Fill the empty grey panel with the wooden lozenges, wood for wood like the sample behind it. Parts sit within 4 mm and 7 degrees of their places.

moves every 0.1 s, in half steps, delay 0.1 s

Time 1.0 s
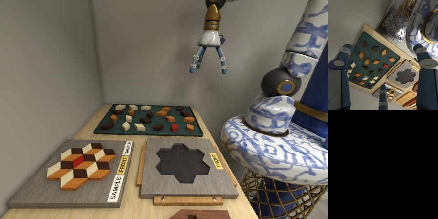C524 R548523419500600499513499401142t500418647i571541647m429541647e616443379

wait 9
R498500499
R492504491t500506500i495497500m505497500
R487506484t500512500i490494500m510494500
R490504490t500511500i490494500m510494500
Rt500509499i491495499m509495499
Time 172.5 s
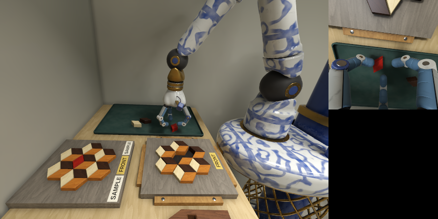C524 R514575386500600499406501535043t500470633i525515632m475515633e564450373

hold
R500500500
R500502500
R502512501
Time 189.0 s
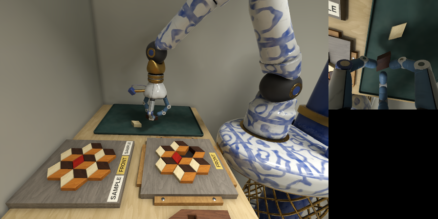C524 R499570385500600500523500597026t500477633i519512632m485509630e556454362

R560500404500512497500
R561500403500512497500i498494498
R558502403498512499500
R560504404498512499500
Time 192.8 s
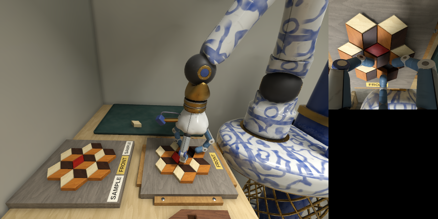C524 R525574344501600500542499591042t500470633i525514633m475514632e575448351

R460476540500478500500
R439486556500466500500
R423494572500458500500
R415498583500452500500
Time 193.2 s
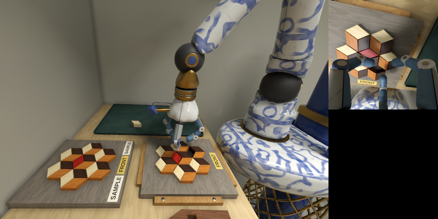C524 R514570354501600500523500597042t500470633i525514633m475514632e569450354

R411500587500450500500
R409502586502450501500
R409504586500450503500
R410508584499450502500
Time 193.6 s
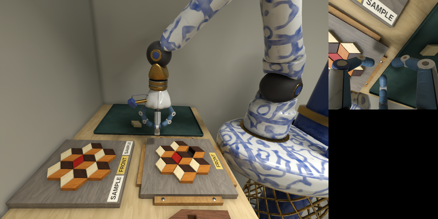C524 R494570372501600500486500599042t500470633i525514633m475514632e553457360

R416512581499452502500
R425518573500456503500
R442518556500466503500
R461516535502478501500
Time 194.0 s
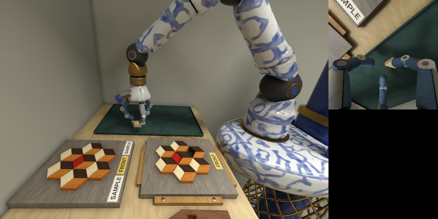C524 R479572388501600499456501590042t500470633i525514633m475514632e542464368

R479510516502488501500
R492504506
hold
hold
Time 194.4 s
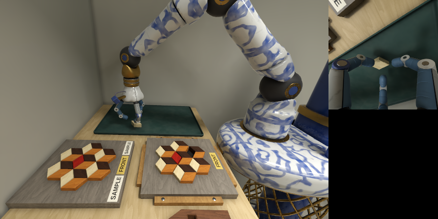C524 R473575393501600500446501584042t500470633i525514633m475514632e537469371

hold
R501510498
R500522497500500503500
R498524499
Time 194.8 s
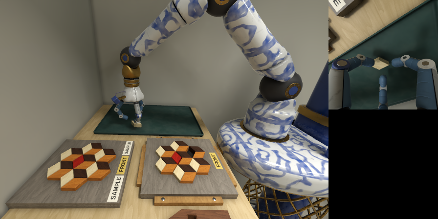C524 R473576393500600500447501585042t500470633i525514633m475514632e537469371

R500520500
R500512500
hold
hold
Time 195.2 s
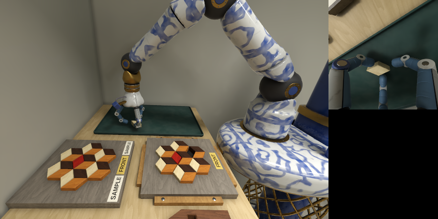C524 R473580392499600500446500584042t500470633i525514633m475514632e536471371

Rt500504499i497498499m502499500
Rt500507499i495497499m504498500
Rt500506500i495497500
Ri496498500m504498500
Rt500502500i497498500m504497500
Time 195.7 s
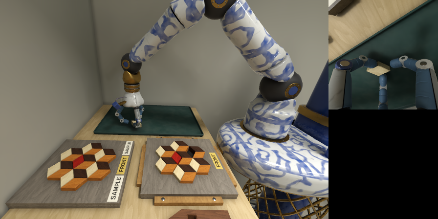C524 R473580392499600500447500584032t500477632i521512633m478513632e536471371

Rt500499500i499500500m501499500
Rt500500499i497498499m502498499
Rt500502498i496498497m504497497
R500498500
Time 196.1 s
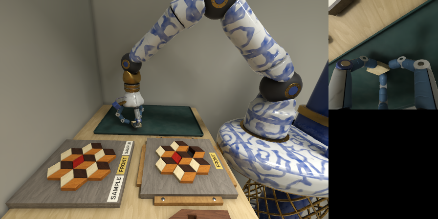C524 R473580392499600500447500584030t500476633i519511632m480512633e536471371

R500482500t500504499i497498499m504497498
R500466500
R504458498m503496498
R507456495500504500500
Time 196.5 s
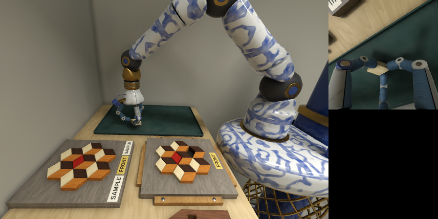C524 R473575392499600500447500585026t500477633i515508630m481513632e538468371

R521468484498514499500t500503498m503495498
R539482468500524497500
R560490451501536498500
R577496441500546500500
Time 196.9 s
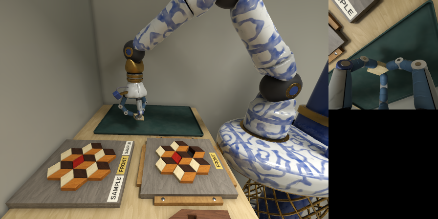C524 R478570389500600499455500589025t500477633i514508631m481513632e543464368

R586498433500552500500
R587498432501552498500
R588498430501552498500
R588500430498554499500
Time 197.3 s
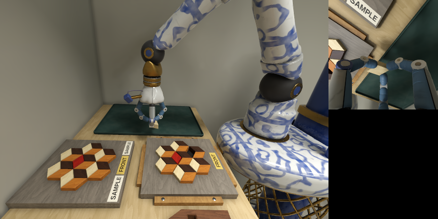C524 R496569375499600500491500600025t500477632i514508631m481513633e557455360

R588502430498554499500
R584504432500552497500
R577508437501548498500
R566512448500542500500
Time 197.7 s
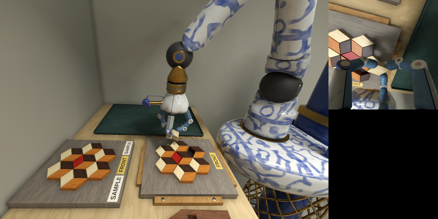C524 R515570359500600500531500595025t500477632i514508631m481513633e571449356

R549510462498530499500m503494497
R529506477498518499500
R512504489
hold
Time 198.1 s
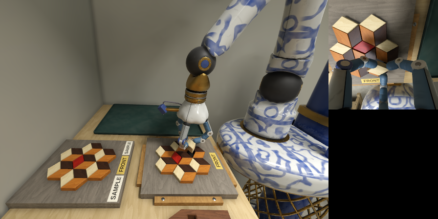C524 R526572351500600501553500585026t500477633i514508631m481512632e578447355

hold
hold
R500504500
R498510499500500503500
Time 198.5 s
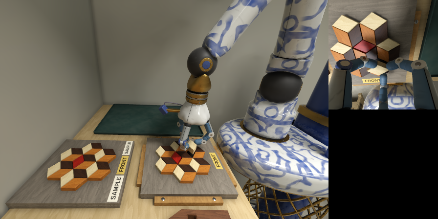C524 R526572350500600500553500585026t500477633i514508631m480512632e577447355

R498512499
R501512498499500502500
R500512500
R502510501
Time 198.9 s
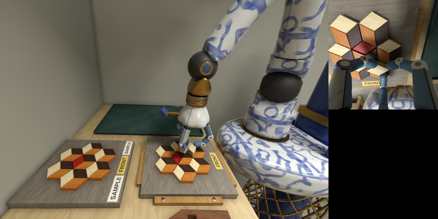C524 R526575350498600500553501585026t500477633i514508631m480512632e576448354

R500508500
R500506500
hold
hold
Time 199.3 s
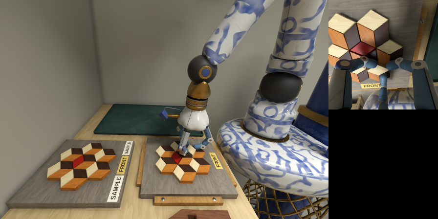C524 R526577350498600500553501585026t500477633i514508631m481512632e575448353

hold
Rt500502499m501497499
Rt500501500m501500500
Rt500499500i501501500m499501500
Rt500498500i502501500m498501500
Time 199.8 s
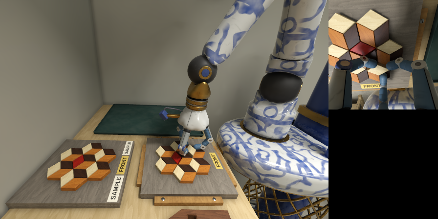C524 R526577350498600500553501585026t500476633i514508631m481512633e575448353

Rt500497500i503502500m497501500
Rt500494500i509505501m494503500
Ri509505502m496502500
Rt500497500
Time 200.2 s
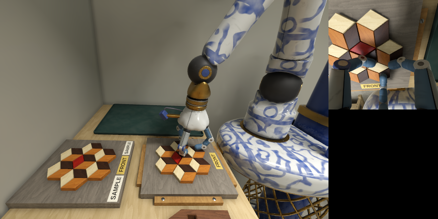C524 R526577350498600500553501585036t500472633i520511631m477514633e575448353

Ri504502501
Rm499500500
R500488500i501501500
R500466500
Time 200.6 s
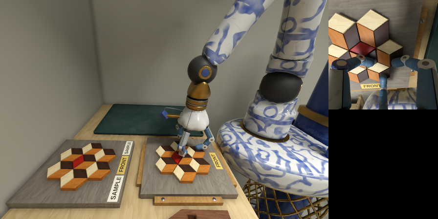C524 R526576350498600500553501585043t500470633i525514632m475515633e576448353

R501446506
R505430517
R512420536
R522416559501500498500
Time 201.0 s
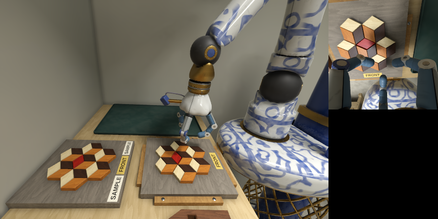C524 R527564353498600500553501585043t500470633i525515632m474515633e583444361

R525422574
R526434578e564504599
R522450567503502497500e552508576
R515466545
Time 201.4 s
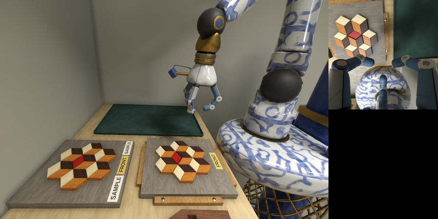C524 R533548368499600499553501585043t500470633i525515632m474515633e599443384

R507480523
R504492508
R502498501
hold
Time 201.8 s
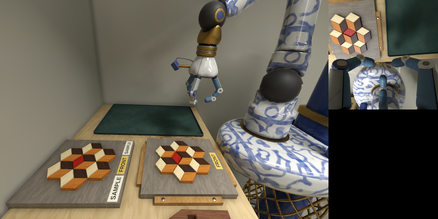C524 R534544373500600500554500584043t500470633i525515632m474515633e604444391

hold
hold
hold
hold
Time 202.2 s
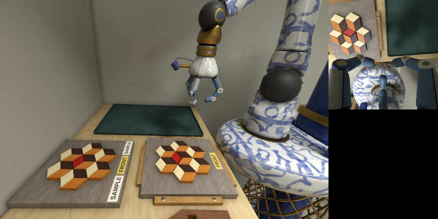C524 R534544373500600500554500584043t500470633i525515632m474515633e604444391

hold
hold
hold
hold
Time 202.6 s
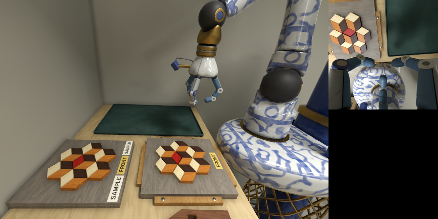C524 R534544373500600500554500584043t500470633i525515632m474515633e604444391

done
